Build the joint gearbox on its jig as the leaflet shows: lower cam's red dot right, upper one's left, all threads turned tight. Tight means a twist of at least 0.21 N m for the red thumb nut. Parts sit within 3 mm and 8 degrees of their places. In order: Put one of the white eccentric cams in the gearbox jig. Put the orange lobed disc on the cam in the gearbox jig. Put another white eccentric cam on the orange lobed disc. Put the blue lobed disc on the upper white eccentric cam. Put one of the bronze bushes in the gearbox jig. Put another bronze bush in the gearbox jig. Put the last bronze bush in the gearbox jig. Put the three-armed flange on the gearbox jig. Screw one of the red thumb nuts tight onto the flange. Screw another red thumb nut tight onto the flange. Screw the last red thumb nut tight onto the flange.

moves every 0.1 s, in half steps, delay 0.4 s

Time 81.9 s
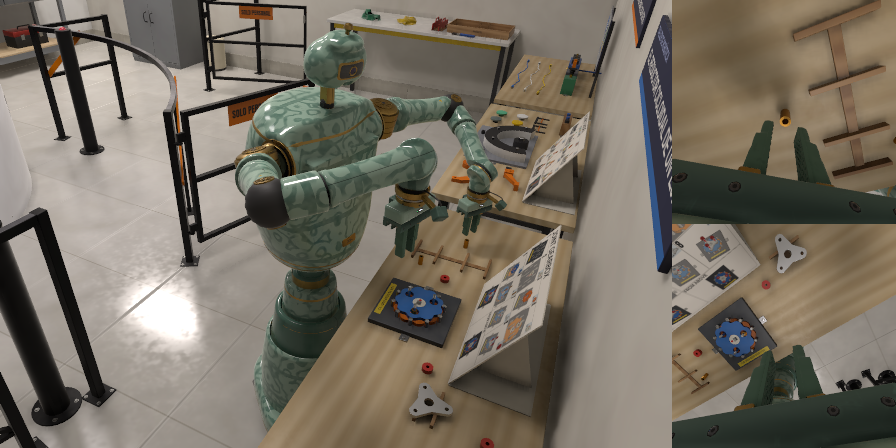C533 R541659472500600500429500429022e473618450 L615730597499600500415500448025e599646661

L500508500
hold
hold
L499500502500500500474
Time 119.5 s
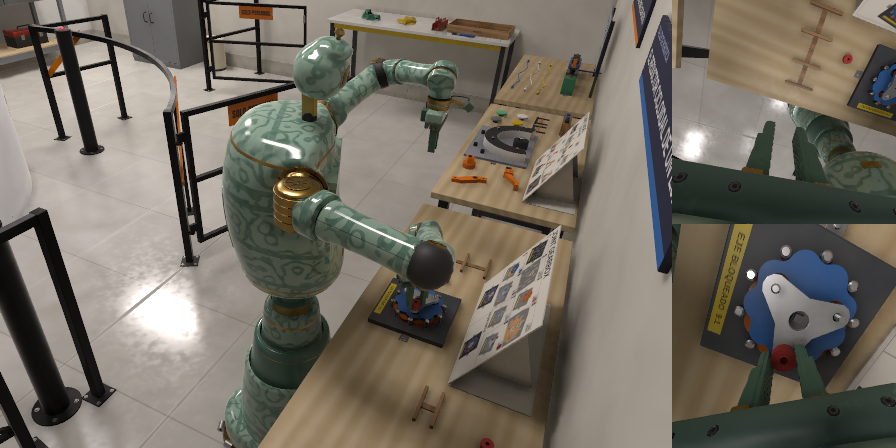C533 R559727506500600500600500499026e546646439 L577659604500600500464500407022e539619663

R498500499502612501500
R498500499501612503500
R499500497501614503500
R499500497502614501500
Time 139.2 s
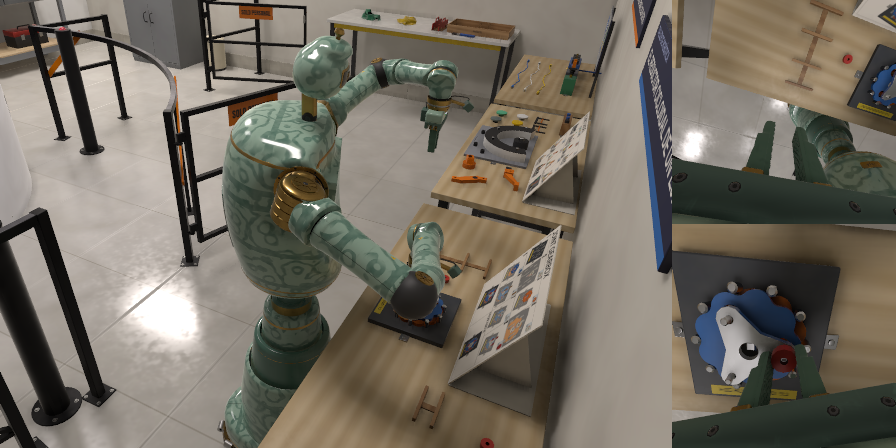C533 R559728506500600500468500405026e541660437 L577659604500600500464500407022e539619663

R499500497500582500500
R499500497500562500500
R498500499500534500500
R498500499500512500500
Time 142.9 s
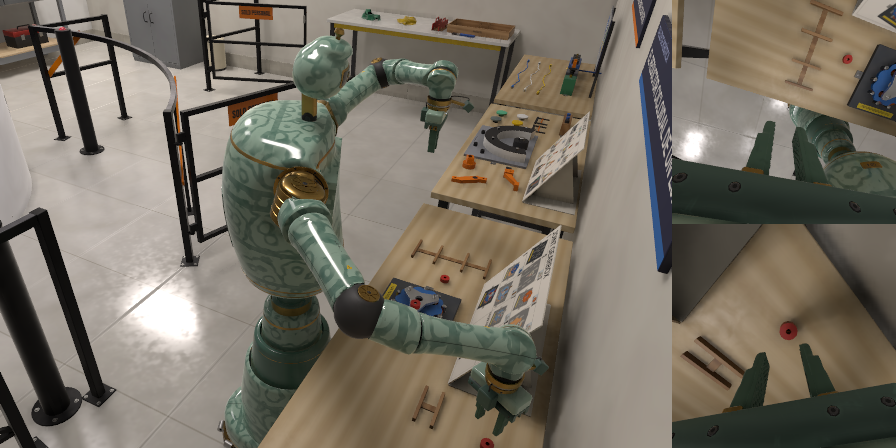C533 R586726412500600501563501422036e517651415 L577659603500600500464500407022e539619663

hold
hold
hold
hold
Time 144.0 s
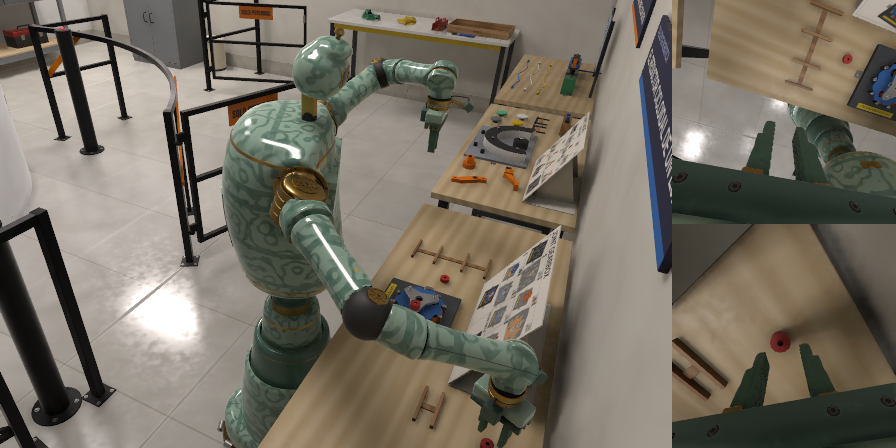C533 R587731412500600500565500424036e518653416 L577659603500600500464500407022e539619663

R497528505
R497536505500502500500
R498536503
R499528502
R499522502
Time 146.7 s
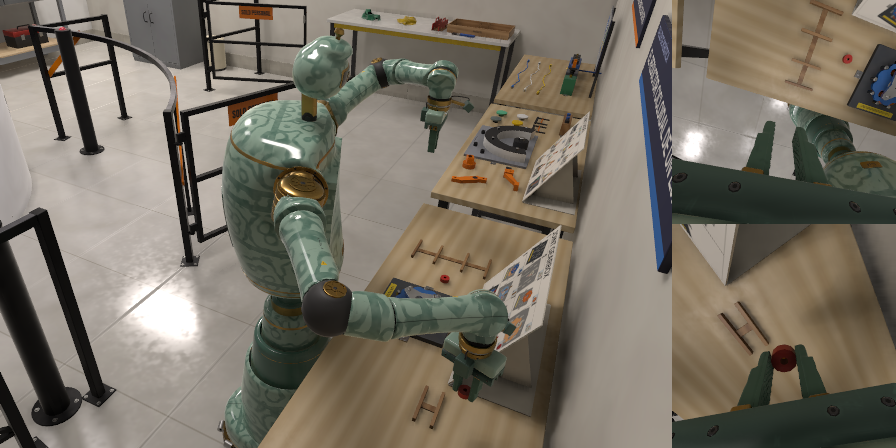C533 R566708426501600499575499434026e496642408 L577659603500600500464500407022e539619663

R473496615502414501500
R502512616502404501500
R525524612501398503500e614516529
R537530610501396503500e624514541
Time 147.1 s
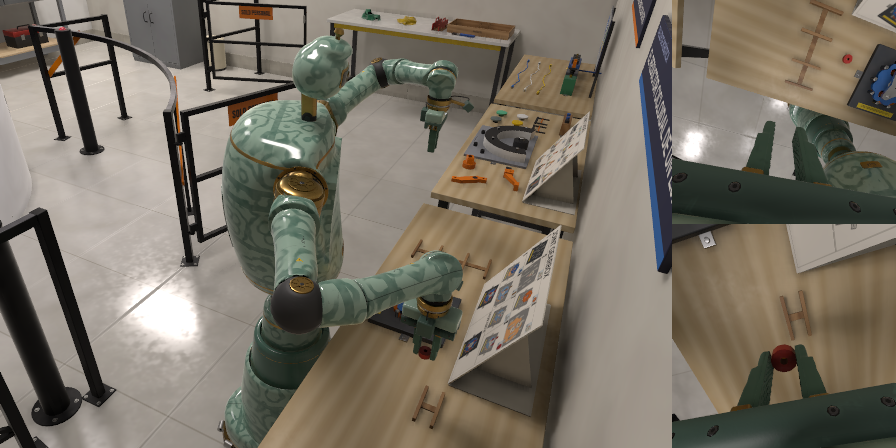C533 R550701446501600499595499468026e490640407 L576659603500600500464500407022e539619663

R543532608502396501500e620514553
R543532608501398498500e614512563
R541532607501398498500
R541532607503398499500
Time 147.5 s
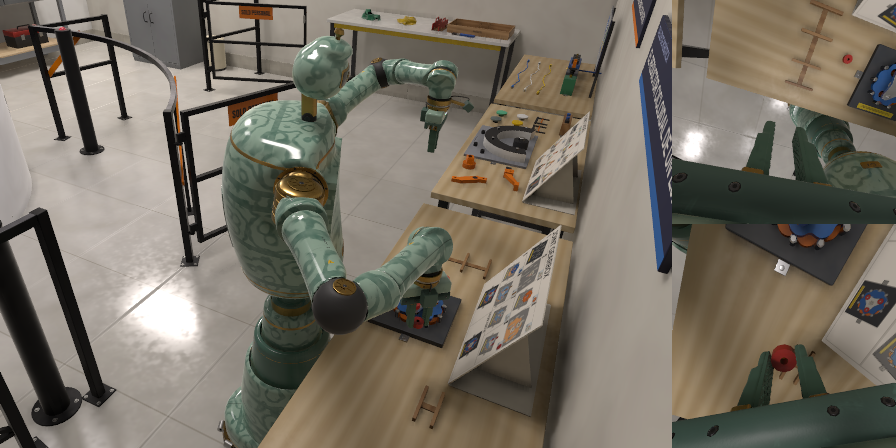C533 R554706470499600499591501542026e512644413 L577659603500600500464500407022e539619663

R544530607503398499500
R541530603501402498500
R536528596501410498500
R526520572501432498500
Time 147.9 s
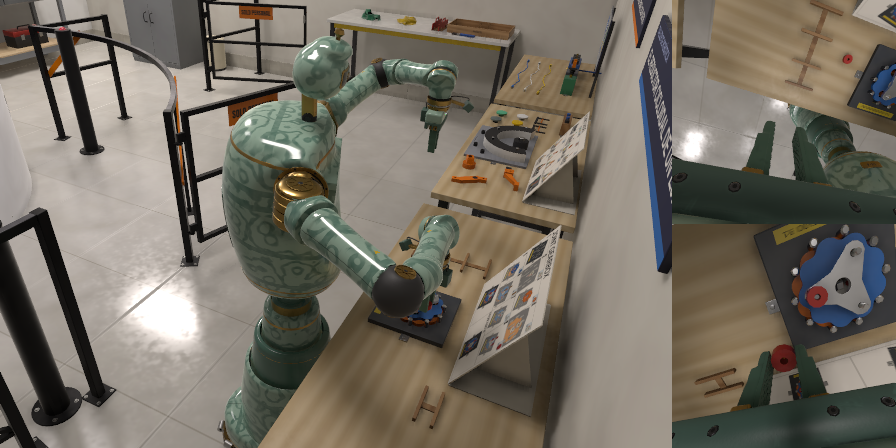C533 R564713494499600499535501594026e536646428 L577659603500600500464500407022e539619663

R519512545503456499500
R509506521503478499500
R501502507
hold
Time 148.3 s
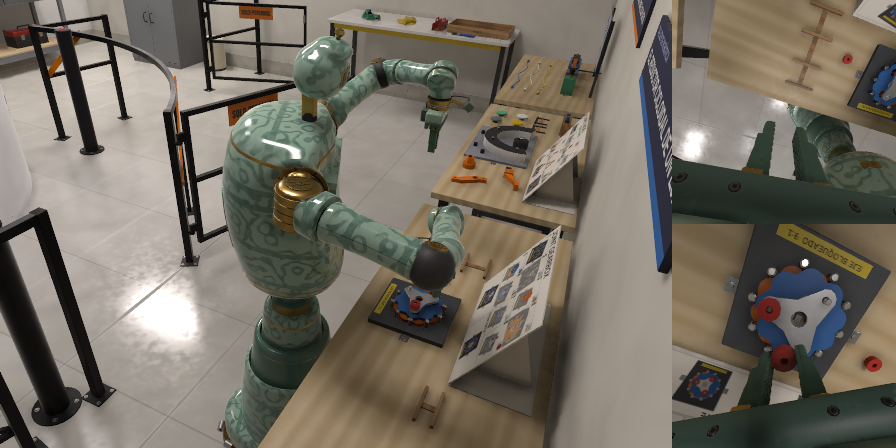C533 R572719513500600499471501596026e551646446 L577659604500600500464500407022e539619663

R500498500500500500500
hold
R500500500
R500510500
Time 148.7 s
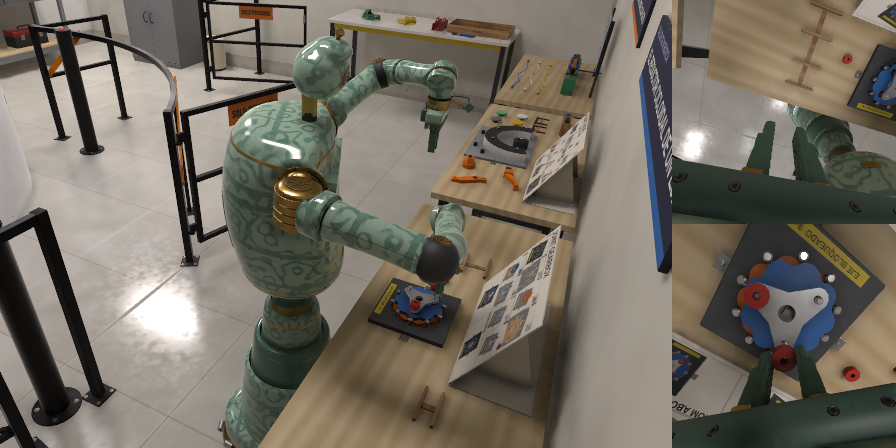C533 R573720516500600500461500592026e552647449 L577659604500600500464500407022e539619663

R500520500501500503500
R500522500
R500520500
R498516499
R498512499
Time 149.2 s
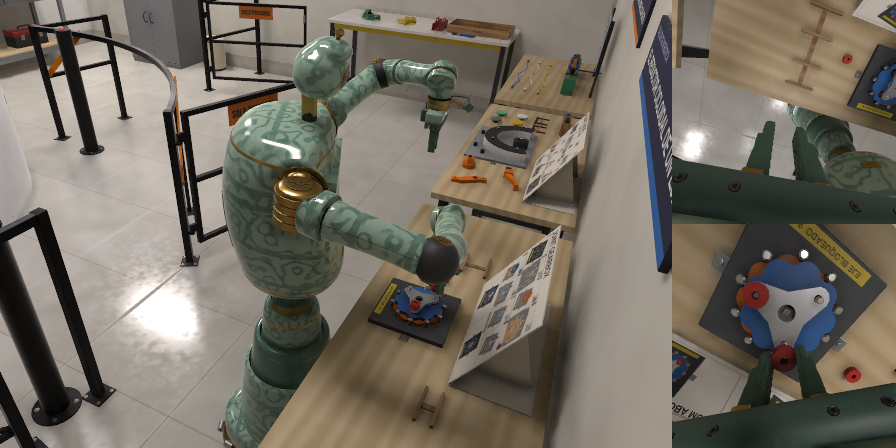C533 R573722516499600500462499592026e552648449 L577659604500600500464500407022e539619663

R500506500
R498502499
hold
hold
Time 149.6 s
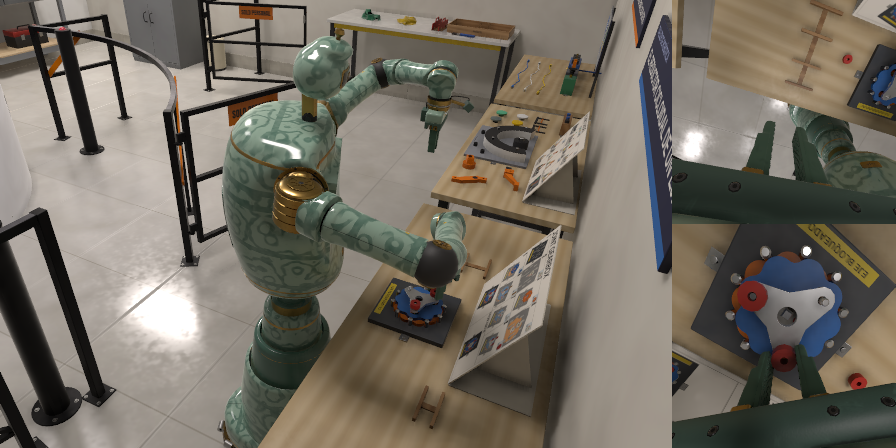C533 R574726516499600501462499592026e552650450 L577659604500600500464500407022e539619663

R498502499500548500500
R498502499499598502500e491532495
R498502499499614502500
R498500499499616502500
R498500499499618502500
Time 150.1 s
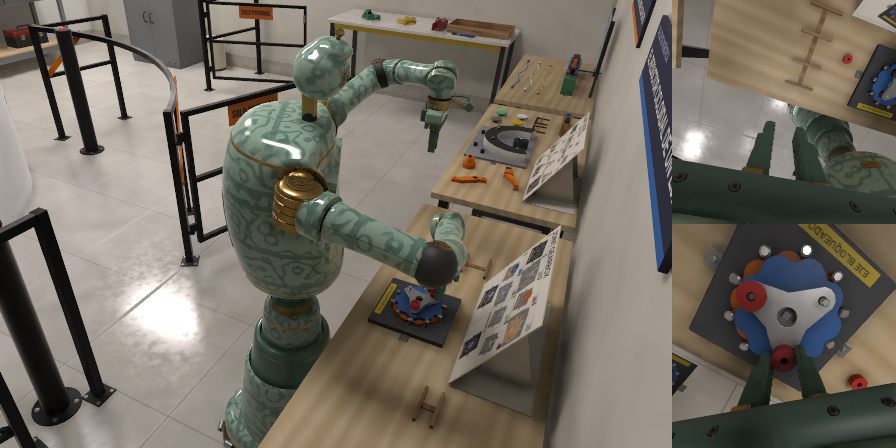C533 R574726516499600501475499597026e552651450 L577659604500600500464500407022e539619663

R498500499499618502500e488538498
R498500499499616502500
R498500499499614502500
R498500499499614502500
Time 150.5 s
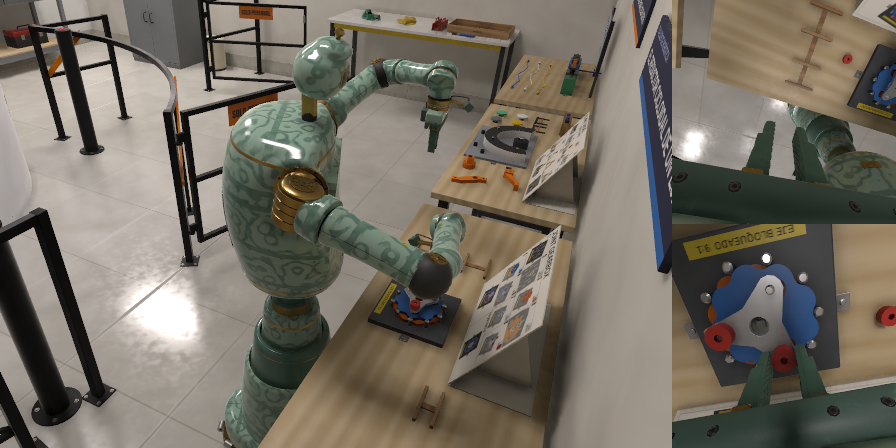C533 R574726516499600501559500581026e550658449 L577659604500600500464500407022e539619663

R498500499499614502500
R498500499499616502500
R498500499499616502500e496510503
R498500499499614502500e503494499
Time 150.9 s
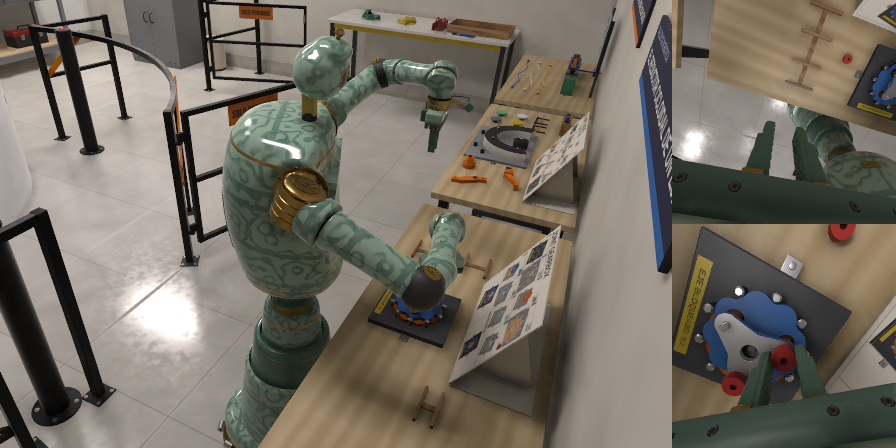C533 R574726516499600501600501505026e547666448 L577659604500600500464500407022e539619663

R498500499499614502500e502498501
R498500499501614503500e500502500
R498500499501614503500e500500500
R498500499501616503500e500500500
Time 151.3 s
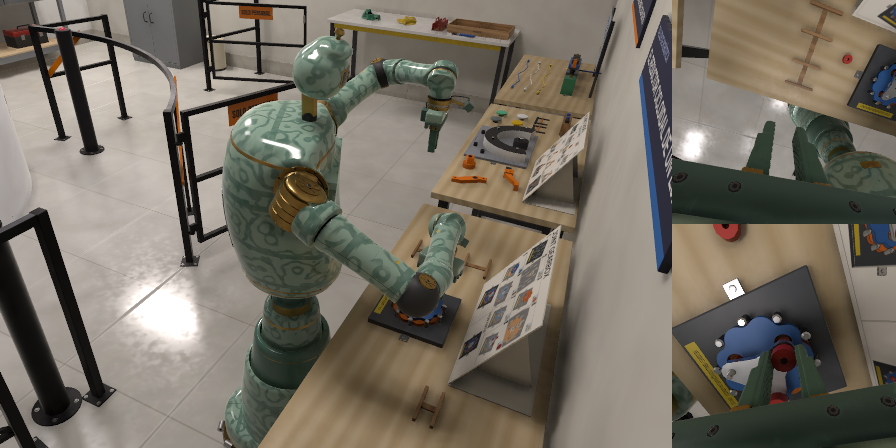C533 R574726516500600501567500426026e546669449 L577659603500600500464500407022e539619663

R498500499499616502500e500498500
R498500499499614502500e500500500
R498500499499614502500e500502500
R498500499499616502500e500502500
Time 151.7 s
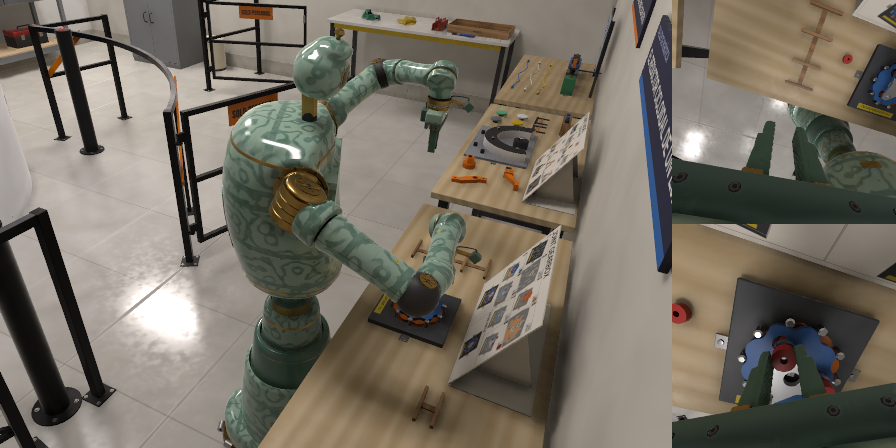C533 R574726516499600501485501401026e546669449 L577659604500600500464500407022e539619663

R498500499499616502500e500500500
R498500499499614502500e500500500
R498500499499614502500
R498500499499616502500
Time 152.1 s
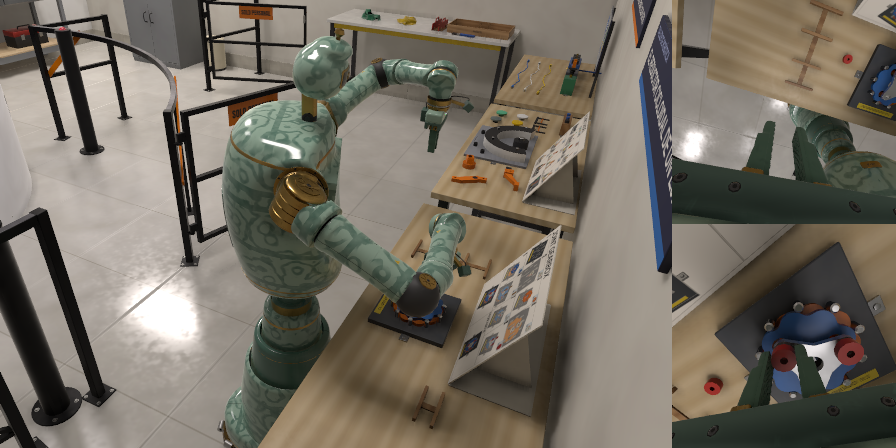C533 R574727516499600501414500449026e546669449 L577659604500600500464500407022e539619663

R498500499501606503500e490526506
R498500499501566503500
hold
hold
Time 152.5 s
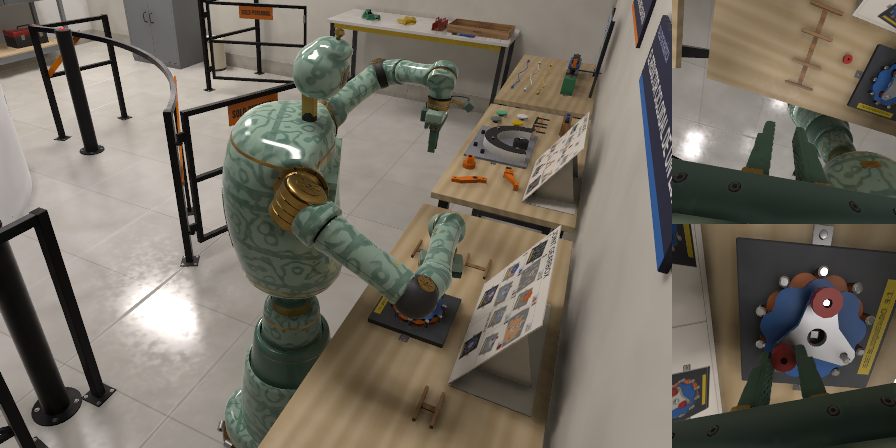C533 R574727516500600500406500535026e544672450 L577659604500600500464500407022e539619663

hold
R498500499501500503510
hold
R498500499500500500500
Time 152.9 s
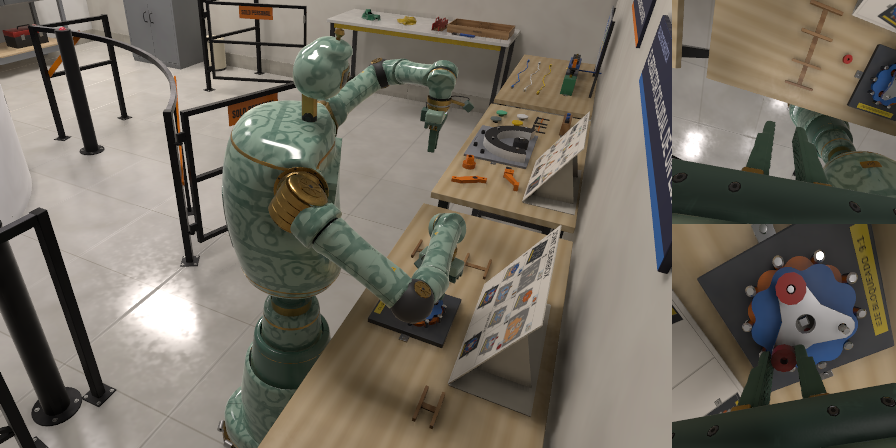C533 R574727516499600500420499560026e544674450 L577659604500600500464500407022e539619663

hold
R500498500500474500500
R500498500502426501500
R500500500502396501500
R500500500501388498500
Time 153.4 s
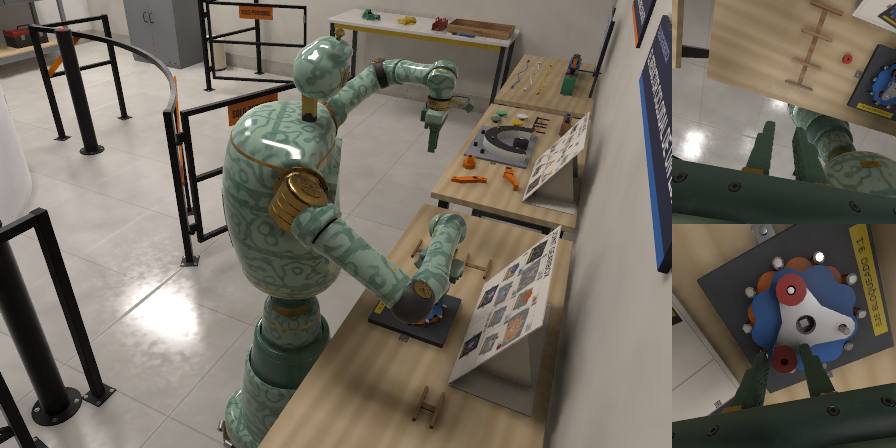C533 R573727516499600500421499561036e544674450 L577659603500600500464500407022e539619663

R497498501501388498500
R497498501501386498500
R500498500500388500500
R500498500502388501500
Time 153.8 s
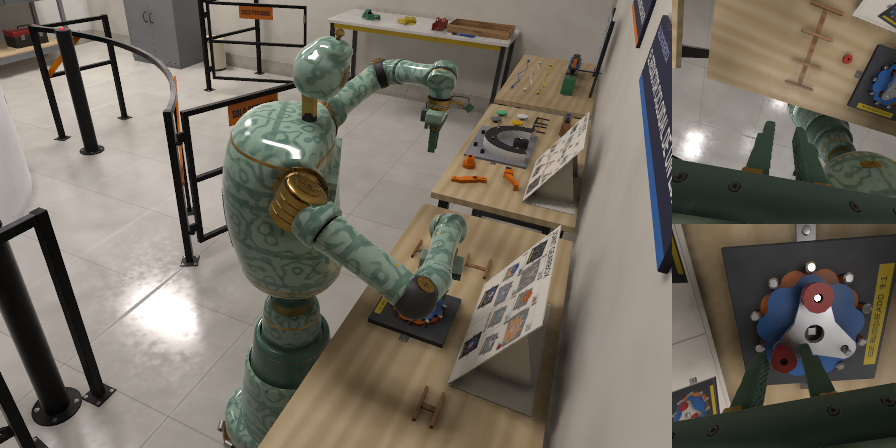C533 R574727516498600500400498507036e546668449 L577659603500600500464500407022e539619663

R500498500502388501500
R498498499501388498500
R500498500501386498500
R500498500503386499500
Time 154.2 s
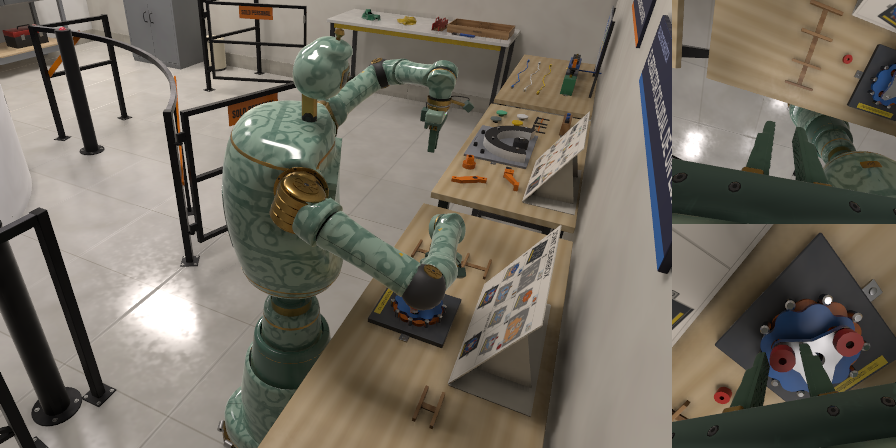C533 R573727516499600500431499428036e549661449 L577659603500600500464500407022e539619663

R500498500503388499500
R500498500501388498500
R499498502500386500500
R497500501500386500500
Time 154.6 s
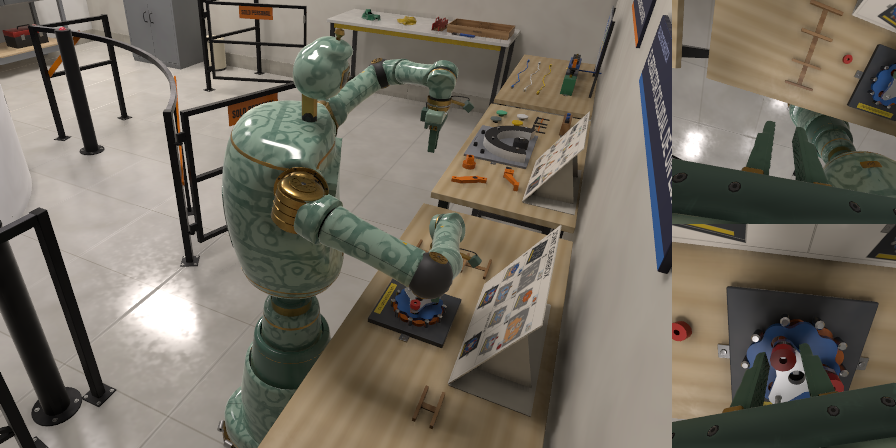C533 R574727516499600500511500401036e551654449 L577659603500600500464500407022e539619663

R498500499501388498500
R498498499503388499500
R500498500502386501500
R500498500500386500500
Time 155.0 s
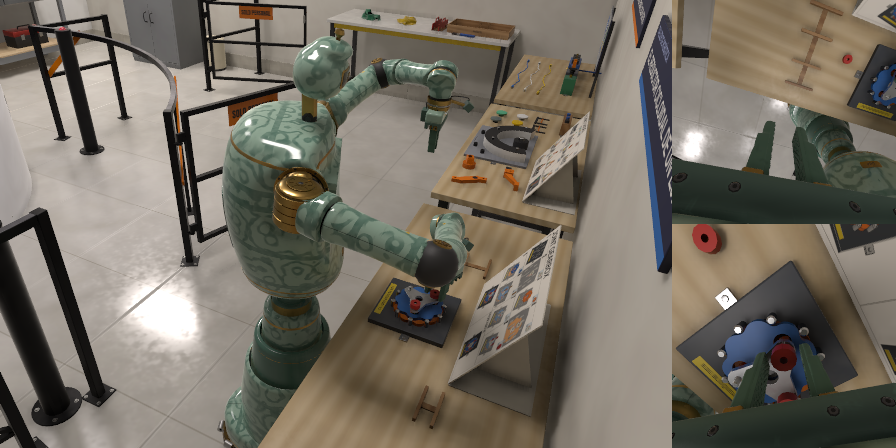C533 R573727516498600500583501445036e553647451 L577659603500600500464500407022e539619663

R499498502501388498500
R500498500501388498500
R500500500501386498500
R500500500500386500500
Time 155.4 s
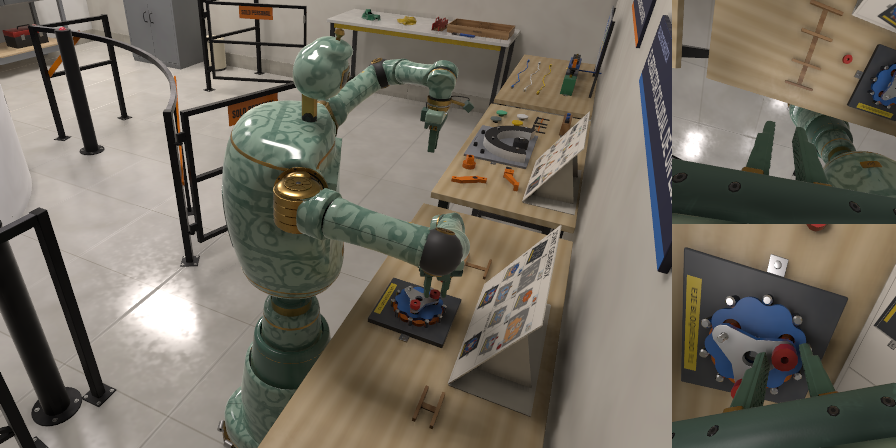C533 R573727516498600501596501528036e554641453 L577659603500600500464500407022e539619663

R498498499500414500500
R498498499500460500500
R497500501500490500464
hold
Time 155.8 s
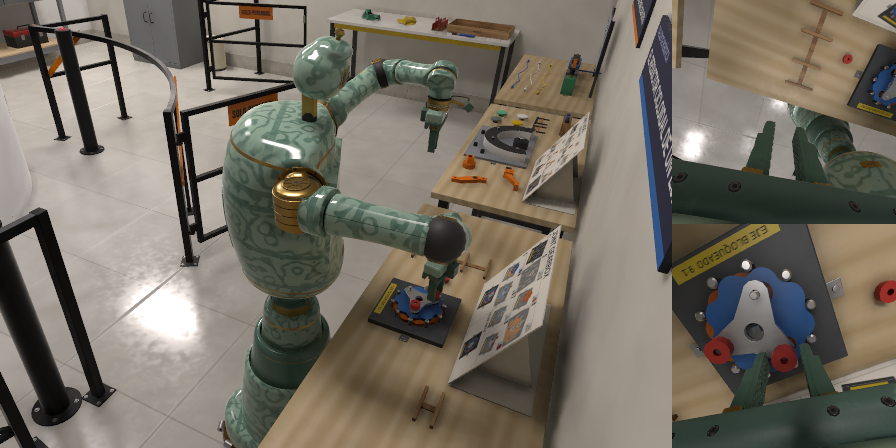C533 R573727516499600501540500592036e555636455 L577659603500600500464500407022e539619663

hold
hold
R500500500500526500500
R500500500500574500500
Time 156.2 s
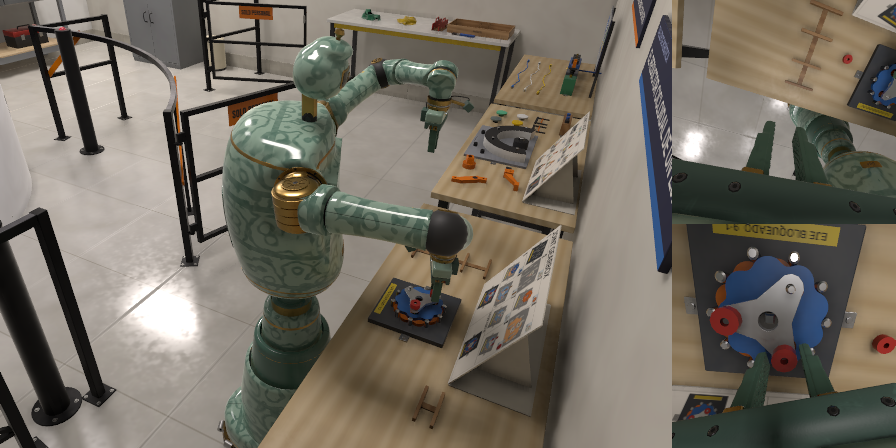C533 R573727516499600500512500599026e555635456 L577659603500600500464500407022e539619663

R500500500499604502500
R500500500499612502500
R498500499499612502500
R498500499499614502500
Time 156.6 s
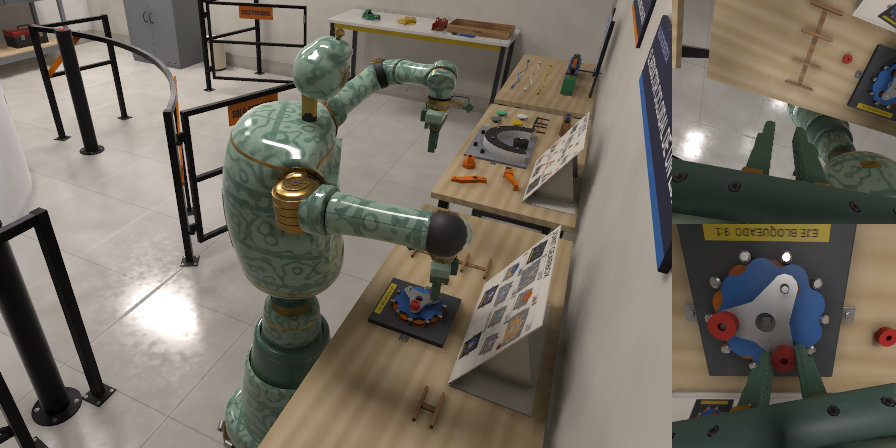C533 R573727516499600500538500593026e555637455 L577659603500600500464500407022e539619663

R498500499499614502500
R498500499499614502500
R498500499499614502500
R498500499499612502500
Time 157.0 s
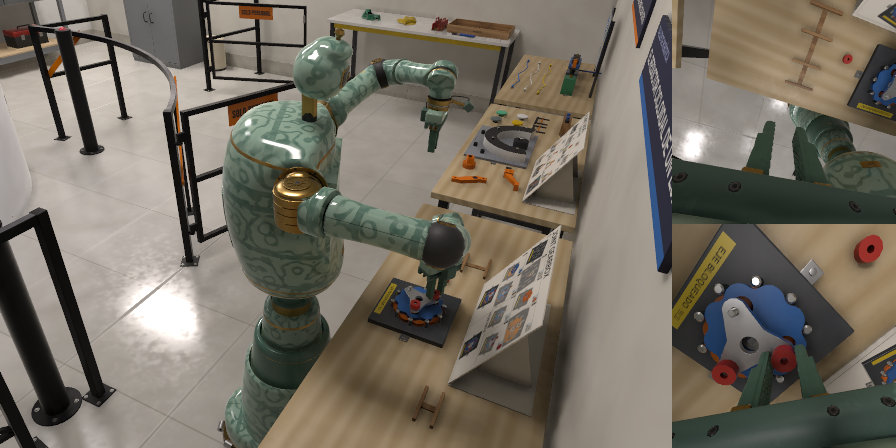C533 R574727516499600501595501531026e554642453 L577659604500600500464500407022e539619663

R498500499499614502500
R497500498499614502500
R497500498501612503500
R497500498501612503500
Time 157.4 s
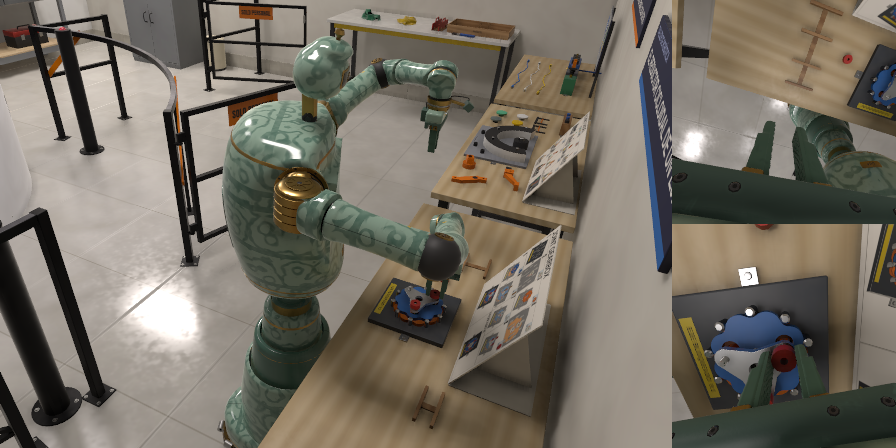C533 R574727516500600501585501448026e553648451 L577659604500600500464500407022e539619663

R497500498501614503500
R497500498501614503500
R496500500501614503500
R496500500499614502500
